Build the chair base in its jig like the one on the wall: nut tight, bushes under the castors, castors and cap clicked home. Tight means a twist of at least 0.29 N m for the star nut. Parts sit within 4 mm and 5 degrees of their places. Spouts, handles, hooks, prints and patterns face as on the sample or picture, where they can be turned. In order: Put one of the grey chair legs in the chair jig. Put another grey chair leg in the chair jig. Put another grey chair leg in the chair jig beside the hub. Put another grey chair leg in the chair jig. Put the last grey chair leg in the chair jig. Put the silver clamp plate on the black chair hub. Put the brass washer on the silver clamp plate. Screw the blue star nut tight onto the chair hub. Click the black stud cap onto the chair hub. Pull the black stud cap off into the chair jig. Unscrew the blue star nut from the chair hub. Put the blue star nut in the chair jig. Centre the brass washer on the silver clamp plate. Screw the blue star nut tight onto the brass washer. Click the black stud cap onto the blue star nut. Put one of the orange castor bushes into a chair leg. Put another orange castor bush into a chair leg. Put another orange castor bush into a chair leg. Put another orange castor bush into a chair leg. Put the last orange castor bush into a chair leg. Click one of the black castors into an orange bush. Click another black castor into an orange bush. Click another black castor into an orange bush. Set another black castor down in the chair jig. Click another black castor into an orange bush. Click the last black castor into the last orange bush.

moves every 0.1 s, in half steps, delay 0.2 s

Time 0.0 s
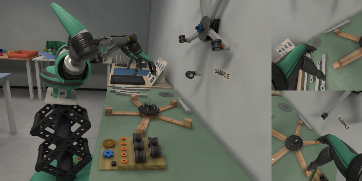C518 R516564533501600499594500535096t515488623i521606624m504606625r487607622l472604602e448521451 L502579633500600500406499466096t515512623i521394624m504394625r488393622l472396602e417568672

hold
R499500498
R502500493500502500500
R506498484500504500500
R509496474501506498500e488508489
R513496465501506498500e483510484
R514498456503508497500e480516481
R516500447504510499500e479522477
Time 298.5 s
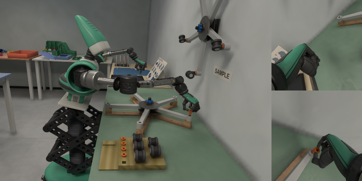C518 R594621522500600501595500469010t518529607i518564608m506545563r490543556l479542551e494571490 L516597680499600499400499503000t521456580i518452625m506456574r490460566l478461560e412569702

hold
R498500501498498499500
R500502500
R499506498498500499500
R499510498
R500512500
R500510500
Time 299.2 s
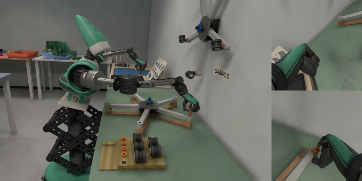C518 R594622522501600499595499469010t518529607i518564608m506544564r490543556l478542551e494571490 L516597680499600499400499503000t521456580i518452625m506456574r490460566l478461560e412569702

Rt500504499
Rt500505498i501494497
Rt500506498i501493497m500501499
Rt500507497i501492496
Rt500506498i501493497
Rt500502499i500498499m500499501
R500500500t500499500i500501500
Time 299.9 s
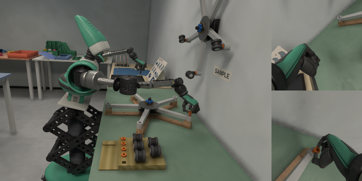C518 R594624522501600499595499469010t518529606i518564608m506545563r490543556l478542551e494572490 L516597680499600499400499503000t521456580i518452625m506456574r490460566l478461560e412569702

R500498500t500498500
Rt500497500i500502500
R500492500t500497500i500502500
R500488500502500499500t500497500i500504500
R500484500502500501500m500500503r500499502l500499501
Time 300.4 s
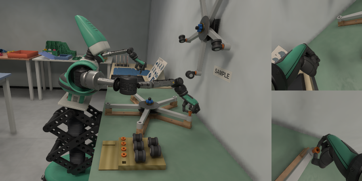C518 R594624522501600499595499469013t518527606i518566608m506544564r490543556l478542551e494572490 L516597680499600499400499503000t521456580i518452625m506456574r490460566l478461560e412569702

R498486499502500501500t499499500m500500506r500496504l501497503
R498490501502500501500m500500506r500497504l500499503
Rm500500506r500498504l501499505
R500498500m500499505r500501504l501500504
Rr500501504l501499504
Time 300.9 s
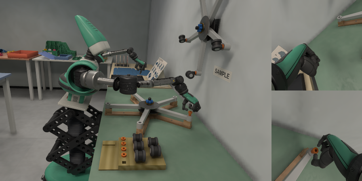C518 R594621522500600501595500469017t517524606i518570608m506544570r490540561l478540554e494571490 L516597680499600499400499503000t521456580i518452625m506456574r490460566l478461560e412569702

Rt500503500i500497500m500500502r500500504
Rt500508500i500492500r500500502
Rt500506499i500497499
Rt501512495i502489494m500500498r500501498l500501499
Rt501500500i500496500m500501500r499500500l500500501
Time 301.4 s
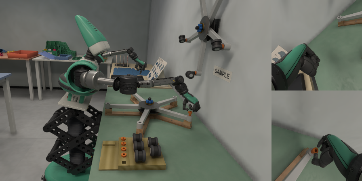C518 R594620522500600501595500469013t517527606i517566608m506543574r490540566l479539559e494571490 L516597680499600499400499503000t521456580i518452625m506456574r490460566l478461560e412569702

Rt500498502m500500501r500500501l500500501
Rt500498502i500500503m500500501
Rt500502501i500499501
Rt501510495i502490495m500500498r500500499l500500499
Rt500501500i500499500m499500500r499500500l501500500
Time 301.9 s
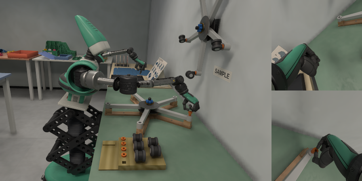C518 R594621522500600501595500469004t518532606i518560608m506544574r490540566l479539560e494571490 L516597680499600499400499503000t521456580i518452625m506456574r490460566l478461560e412569702

Rt500506497i501494497m500500499r500500499l500500499
Rt499497503i499505503m500500501r500500501l500500501
Ri499504502l500500501
Rt500496502l501500500
R499500498
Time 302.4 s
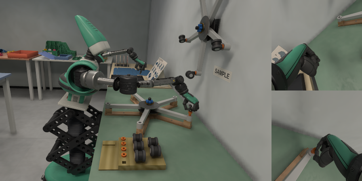C518 R594621522500600501595500469000t518538605i519556607m506543574r490540566l479539560e494571490 L516597680499600499400499503000t521456580i518452625m506456574r490460566l478461560e412569702

R499506498
R500514500
R500522500
R500528500
R500534500
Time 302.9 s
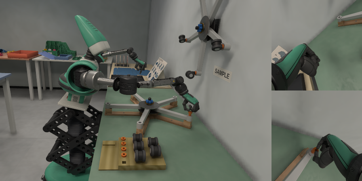C518 R594622522501600501595500469001t518535606i518559607m506543574r490540567l479539560e494571490 L516597680499600499400499503000t521456580i518452625m506456574r490460566l478461560e412569702

R500536500
R499540498t500498502i499502503
R499538498
R499530498t500497503i499504504
Ri499504504
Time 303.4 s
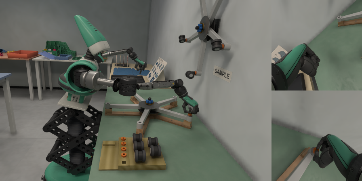C518 R594625522501600501595499469000t518536605i519557606m506543574r490540567l479539560e494573490 L516597680499600499400500503000t521456580i518452625m506456574r490460566l478461560e412569702

Rt500497503
Rt500496504i499505505
Re501498502
R499510498i498506505
R496496499t499495504
R482472497i498506504
R467448495i499505503
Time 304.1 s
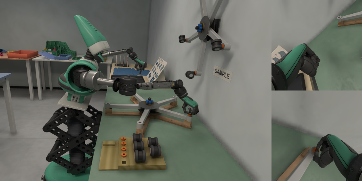C518 R594626522501600501595499469000t518536606i519557607m506543574r490540567l479539560e494573490 L516597680500600499400500503000t521456580i518452625m506456574r490460566l478461560e412569702

R444436494t500501498i500500499
R427446494t501503497i501497497
R429460494i501496497e465478446
R442474494
R460486497
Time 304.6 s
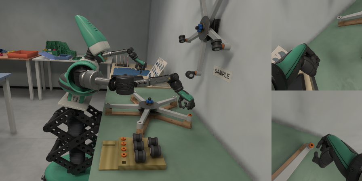C518 R583615521501600501595499469005t517533607i518562610m506543574r490540567l479539560e489569480 L516597680499600499400499503000t521456580i518452625m506456574r490460566l478461560e412569702

R475494499
R487496500
hold
hold
hold
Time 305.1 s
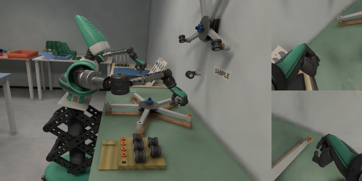C518 R574611520501600501595500469002t518535606i518560608m506543574r490540567l479539560e484566473 L516597680499600499400499503000t521456580i518452625m506456574r490460566l478461560e412569702

B500503500
B500513500
B500526500
B501540500
B501550500
B501556500
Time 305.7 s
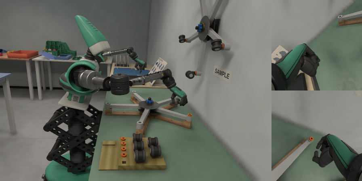C518 R574611522500600502595500469002t518535606i518560608m506543574r490540567l479539560e484566478 L516597682499600500400499503000t521456580i518452625m506456574r490460566l478461560e412569706

B501557500
B501554500
B501547500
B501537500
B501525500
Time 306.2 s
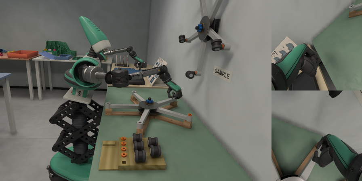C518 R572611553500600501595500469002t518535606i518560608m506543574r490540567l479539560e482566505 L514598712499600499400499503000t521456580i518452625m506456574r490460566l478461560e411569734

R500502494 B500512500
hold
hold
hold
hold
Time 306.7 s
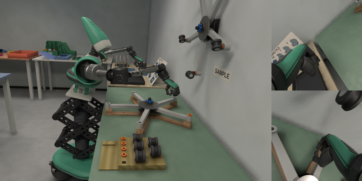C518 R571611564500600501595500469002t518535606i518560608m506543574r490540567l479539560e481566517 L514598724499600499400499503000t521456580i518452625m506456574r490460566l478461560e410569745

hold
hold
hold
hold
R492502486500502500500t499493500i499507499
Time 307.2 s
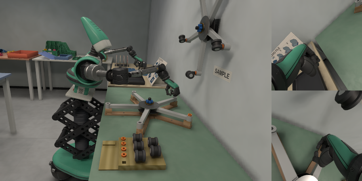C518 R571611564500600501595500469002t518535606i518560608m506543574r490540567l479539560e481566517 L514598723499600499400499503000t521456580i518452625m506456574r490460566l478461560e410569745

R479504471500504500500t499487501i498512500
R462506442500510500500
R450510421500512500500t499493500i499506500
R439512407500514500500
R436512404500516500500
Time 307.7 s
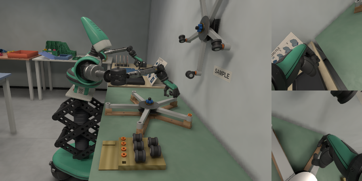C518 R567612558501600501594500466018t517524607i517570608m506543574r490540567l479539560e477567512 L514598723499600499400499503000t521456580i518452625m506456574r490460566l478461560e410569745

R436512404501516502500
R438512403501516502500
R438514403500516500500
R438514402500516500500
R436514404501514502500
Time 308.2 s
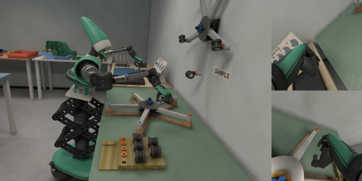C518 R553615536501600501589500455021t516522607i517572608m506543574r490540567l479539560e458570497 L514597723499600499400499503000t521456580i518452625m506456574r490460566l478461560e410569745

R436512404499514502500
R436512404498516501500
R438512403500516500500
R438512402500516500500e418510491
R438514403501516502500e423514493
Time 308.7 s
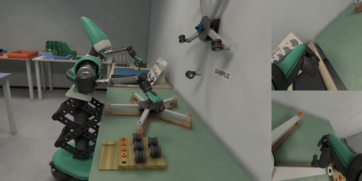C518 R536618512501600500582499443021t516522607i517572608m506543574r490540567l479539560e436573489 L514597723499600499400499503000t521456580i518452625m506456574r490460566l478461560e410569745

R438514403501516502500
R438510403500516500500
R434516403498516501500
R436512404498516501500
R438512403500516500500e447512511
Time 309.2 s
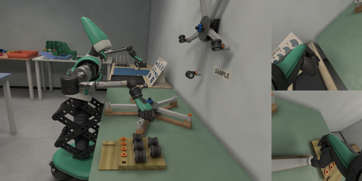C518 R520621487501600501573500432021t516522607i517572608m506543574r490540567l479539560e416575489 L514597723499600499400499503000t521456580i518452625m506456574r490460566l478461560e410569745

R438512403500516500500
R438516403500514500500
R439516405498514501500
R444518416498514501500
R455520432500512500500
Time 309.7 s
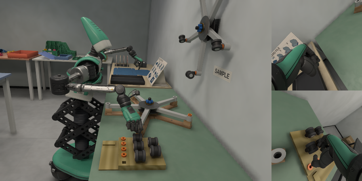C518 R502625460501600500562500422021t516522607i517572608m506543574r490540567l479539560e402577492 L514597723499600499400499503000t521456580i518452625m506456574r490460566l478461560e410569745

R471522457500508500500e492506502
R485520477e498506501
R495512491e500502500
Re502502499
hold
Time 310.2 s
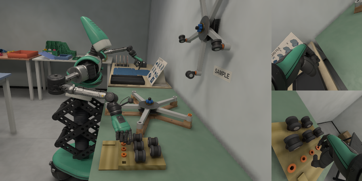C518 R492630446501600500556500417021t516522607i517572608m506543574r490540567l479539560e398577493 L514597723499600499400499503000t521456580i518452625m506456574r490460566l478461560e410568745

hold
hold
hold
hold
hold
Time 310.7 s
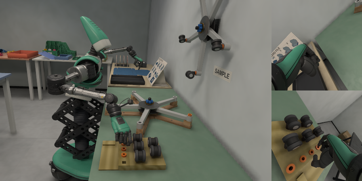C518 R492631445500600500556499417021t516522607i517572608m506543574r490540567l479539560e398577493 L514597723499600499400499503000t521456580i518452625m506456574r490460566l478461560e410568745

R498510501
R500524500
R500540500
R501548502
R499542502
R500528500
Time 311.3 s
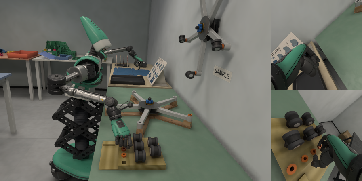C518 R492637445500600500556500417021t516522607i517572608m506543574r490540567l479539560e398577493 L514597723499600499400499503000t521456580i518452625m506456574r490460566l478461560e410568745

R500512500
hold
hold
Rt501505500i501495500
hold
Ri501495500
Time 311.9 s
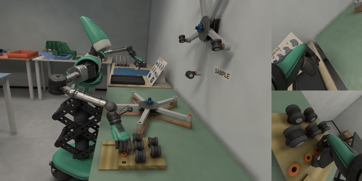C518 R492642445501600500556499417021t516522607i517572607m506543574r490540567l479539560e399577493 L514597723499600499400499503000t521456580i518452625m506456574r490460566l478461560e410568745

Ri500496501
Rt500501500i500496501
Rt500502500i500495500
Rt500503500i500500499
Rt500501499i500498499r500500499
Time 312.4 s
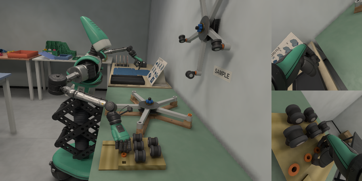C518 R492642445501600500556499417013t517527607i518565608m506543574r490540567l479539560e399577493 L514597723499600499400499503000t521456580i518452625m506456574r490460566l478461560e410568745

Rt500504498i501495498m500500498r500500497l500500498
Rt501507497i502491497m500500497l500500497
Rt501508497i502491496m500500497r500500497
Rt501509497i501490496m500500497r500500497l501500497
Rm500500497r500500497
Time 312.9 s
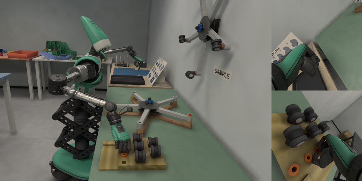C518 R492642445501600500556499417010t517528606i518564607m506543572r490540564l479539558e399577493 L514597723499600499400499503000t521456580i518452625m506456574r490460566l478461560e410568745

Rm500500497r500500497l501501498
R500492500i502490496m500500497r500500497l500500498e497510503
R500480500e493508504
R500458500m500500497r500501497l500500498
R500430500
